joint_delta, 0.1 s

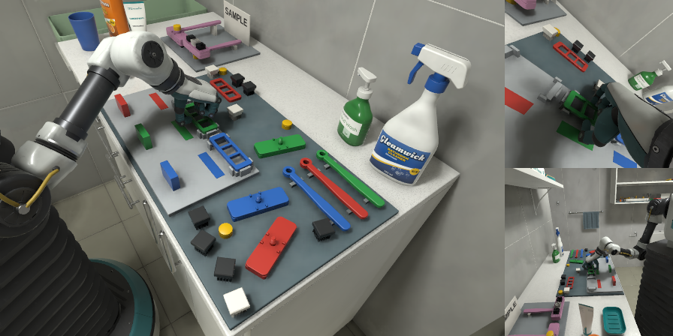R joints 1 9 114 -8 -83 28, 430 -316 30, 0 -1 -100, 89 -45 0, 21, tips 17 23 106, 17 74 107, 6 45 63, -10 43 56, -22 41 51. Torso joints 449. Base. Camera -46 -690 485, 63 30 -71, 47 -88 4

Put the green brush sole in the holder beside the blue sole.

R499499499500502500505t499496500i500504500m500500500r500500501l500500500 B500500500
